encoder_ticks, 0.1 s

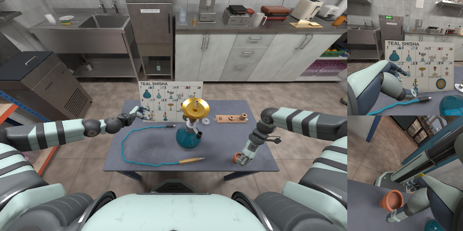R joints 113 58 29 97 65 -41 152, 301 -376 822, 0 0 -100, -83 56 0, 80, tips 13 -8 104, 18 85 105, 3 85 105, -10 85 102. L joints 105 63 46 125 -2 26 -23, 497 138 939, 19 -76 -61, -97 -25 1, 28, tips 12 -11 104, 12 -67 106, 5 -37 62, -8 -34 55. Torso joints 736. Base. Head 0 55. Camera 126 0 1458, 57 0 -82, 0 -100 0
3336,2708,2378,3151,2782,1580,3778,80,13,-8,104,18,85,105,3,85,105,-10,85,102,3237,2769,2568,3467,2022,2348,1783,28,12,-11,104,12,-67,106,5,-37,62,-8,-34,55,736,0,0,2048,2050,2673

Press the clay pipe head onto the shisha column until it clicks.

3285,2694,2385,3127,2743,1588,3783,77,13,-6,105,18,84,106,3,85,106,-10,85,102,3237,2769,2568,3467,2022,2348,1783,28,12,-11,104,12,-68,106,5,-37,62,-8,-34,56,736,0,0,2048,2050,2673
